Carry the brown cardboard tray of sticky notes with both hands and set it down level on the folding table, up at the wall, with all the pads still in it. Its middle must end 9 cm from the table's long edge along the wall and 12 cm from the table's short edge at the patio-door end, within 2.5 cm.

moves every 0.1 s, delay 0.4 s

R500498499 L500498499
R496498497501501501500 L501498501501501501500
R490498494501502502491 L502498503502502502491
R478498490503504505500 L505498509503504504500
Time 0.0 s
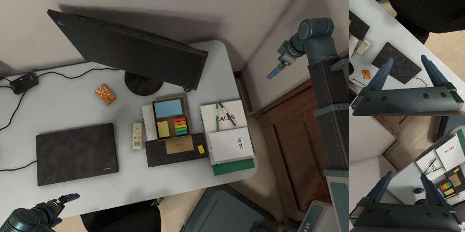C577 R601695342500600500445501416080e602632317 L413695214500600500445500417080e435632200

R465497486505506507482 L507497516505506507491
R454496483507508509500 L510496523507508510500
R448494482508510511473 L513494528509510511490
R446492483510511512500 L516493532510511511500
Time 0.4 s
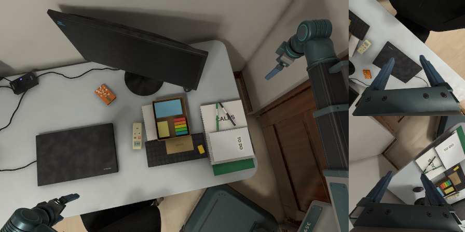C577 R596695341497600502442500418080e600632314 L414695217497600502442500418071e437632201

R445490484511512512488 L518491535511512511491
R446488484511512511500 L521489537511512511500
R449487486511512511491 L524487539512512510491
R452485487512511510500 L527485539513511510500
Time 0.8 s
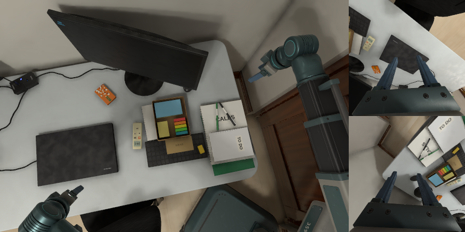C577 R575694334484598515432500427053e590632300 L419694228484598515432500427052e450632203

R455483487513511510490 L530483540513512510491
R457481487513511510500 L533481540514512509500
R461480488513512509500 L535479540514512508500
R463478488514512508500 L538478540514512508500
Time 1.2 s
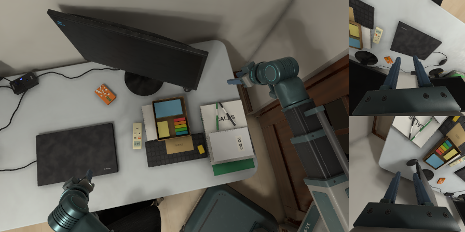C577 R556690330475592532421500438035e581632287 L427690243475591532422500438034e461632206

R467477488514511507500 L540477539514511507500
R471476487514511507500 L541476537514511506500
R474475486514511506500 L543475536514511505500
R476474485514511505500 L545474534514511505500
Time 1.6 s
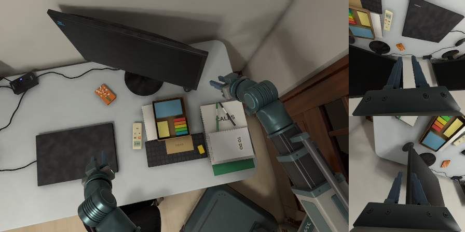C577 R536682324472578555411500454025e566632267 L443682262471578555411500454025e479632209

R478474485514511505500 L546473531514511504500
R481475485513510505500 L545474528513510504500
R485476485512509504500 L542476524512509503500
R490480487510507502500 L534480518510508502500
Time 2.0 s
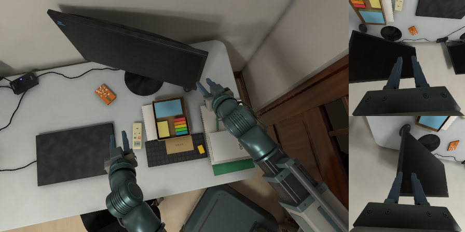C577 R526673320475565572406501467025e558632257 L458674276475565571406500466025e489632211

R494486490507505501500 L523485511507505501500
R497491494 L513491506504503501500
R499495498502501501500
hold
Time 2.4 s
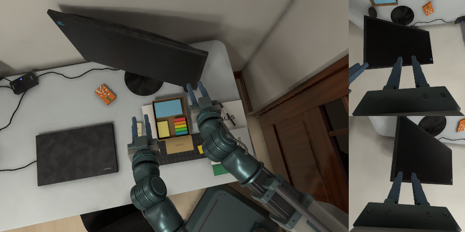C577 R517663313484549586402500481025e546632243 L477664288483549585402500481025e503632213

L501498499
hold
hold
L501498498
